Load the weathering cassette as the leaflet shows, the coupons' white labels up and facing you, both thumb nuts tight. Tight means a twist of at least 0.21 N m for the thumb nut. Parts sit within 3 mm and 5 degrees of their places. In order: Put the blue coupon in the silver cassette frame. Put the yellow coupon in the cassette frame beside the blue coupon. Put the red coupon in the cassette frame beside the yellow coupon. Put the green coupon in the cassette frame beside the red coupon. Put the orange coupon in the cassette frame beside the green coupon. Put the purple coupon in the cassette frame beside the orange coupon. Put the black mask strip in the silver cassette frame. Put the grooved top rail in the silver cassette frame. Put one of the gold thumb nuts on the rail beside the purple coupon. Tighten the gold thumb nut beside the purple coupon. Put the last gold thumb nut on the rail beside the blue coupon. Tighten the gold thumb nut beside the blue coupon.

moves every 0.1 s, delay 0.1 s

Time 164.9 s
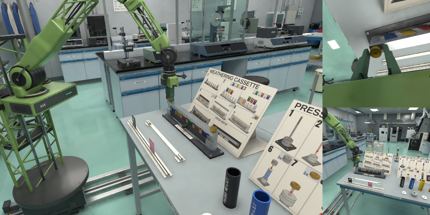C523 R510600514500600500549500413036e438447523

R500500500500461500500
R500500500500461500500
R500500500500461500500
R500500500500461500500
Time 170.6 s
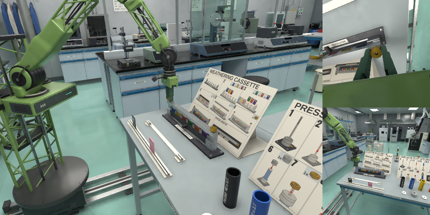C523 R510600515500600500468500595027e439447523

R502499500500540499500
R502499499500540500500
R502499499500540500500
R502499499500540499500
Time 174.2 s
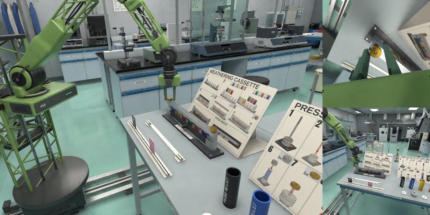C523 R510600515500600500600500490036e439447523

R500500500500461500500
R500500500500461500500
R500500500500462500500
R500500500500462500500
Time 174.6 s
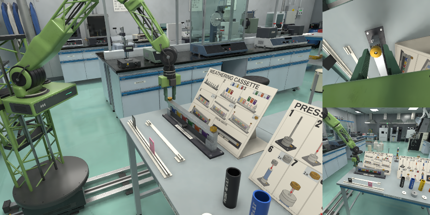C523 R510600515500600500588500548036e439447523

R500500500500462500500
R500500500500462500500
R500500500500462499500
R500500500500461499500
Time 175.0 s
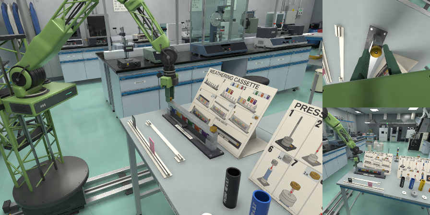C523 R510600515500600500547500589036e439447523

R500499500500461500500
R500500500500462500500
R500500500499462500500
R500500500499462500500
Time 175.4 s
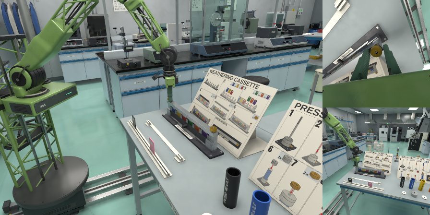C523 R510600515501600501489500599036e438447523

R500500500500462500500
R500500499500462500500
R500500500500461500500
R500500501500461500500
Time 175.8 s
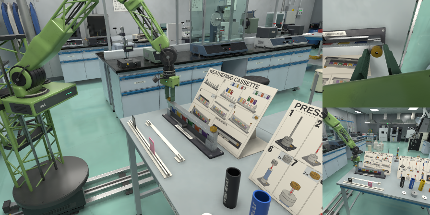C523 R510600514501600500435500576036e438447523

R500500500500462500500
R500500500500462500500
R500500500500462500500
R500500500500462500500
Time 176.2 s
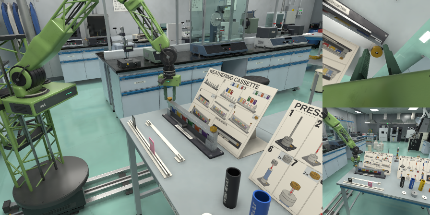C523 R510600515500600500404500527036e439447523

R500500500500461500500
R500500500500461500500
R500500500500462500500
R500500500500462500500
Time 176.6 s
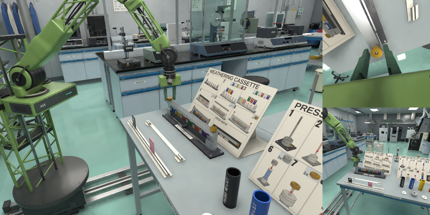C523 R510600515500600500405500468036e439447523

R500500500500462499500
R500500500500463499500
R500500500499466500500
R500500500499472500500
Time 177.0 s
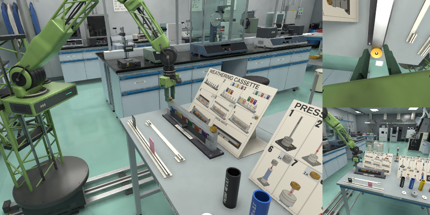C523 R510600515501600500438501421036e438447523

R500500500500485500500
hold
hold
R500500500500500500500
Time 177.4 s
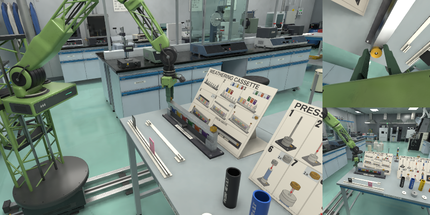C523 R510600514500600500461500408036e439447523

hold
R500500500500500500464
hold
hold
hold
